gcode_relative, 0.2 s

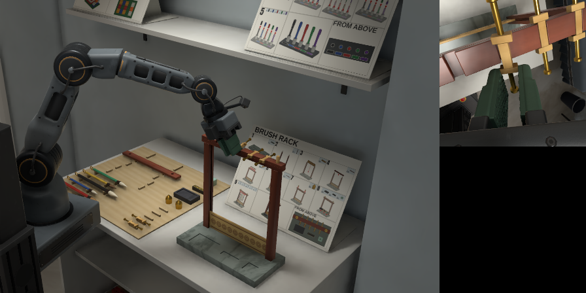R 290 -495 353, 8 -45 -89, -33 -86 40, 15. Base. Camera -915 -1003 986, 82 37 -43, 42 -91 2

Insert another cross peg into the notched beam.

G91 G1 X2.9 Y0.3 Z-0.3 A3.0 B0.4 C0.0 S0.0
